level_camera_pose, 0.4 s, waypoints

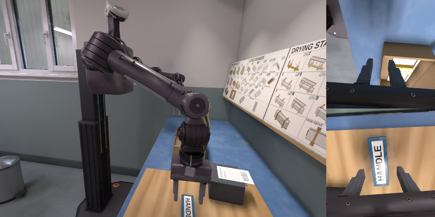R 86 364 392, 0 100 1, -99 0 13, 63. L 107 287 1082, -7 91 -41, 99 0 -17, 30. Base. Camera 437, 1 22 98, 100 -3 0
R522591348500600501401500513063 L527572521493591459599500483030 B500500500

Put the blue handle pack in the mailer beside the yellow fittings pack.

R522603347501600500401500513063 L527572521493591458599500483030
